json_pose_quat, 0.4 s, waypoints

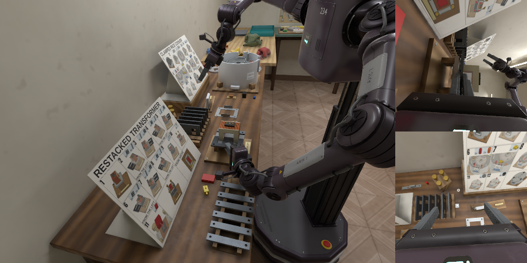R 500 -271 245, 48 -13 -87, -27 -96 0, 110. L 425 110 88, 25 -96 -11, -3 -12 99, 6. Base. Camera 514 775 629, 3 -82 -57, -100 0 -6
{"right": {"position": [0.500, -0.271, 0.245], "rotation": [0.034, 0.957, -0.133, 0.257], "gripper": 0.110}, "left": {"position": [0.425, 0.110, 0.088], "rotation": [0.660, 0.741, 0.072, 0.105], "gripper": 0.006}, "base": [0.000, 0.000, 0.000]}

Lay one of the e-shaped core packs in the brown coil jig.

{"right": {"rotation": [0.033, 0.957, -0.133, 0.257]}, "left": {"position": [0.423, 0.100, 0.089], "rotation": [0.661, 0.739, 0.073, 0.105], "gripper": 0.000}}
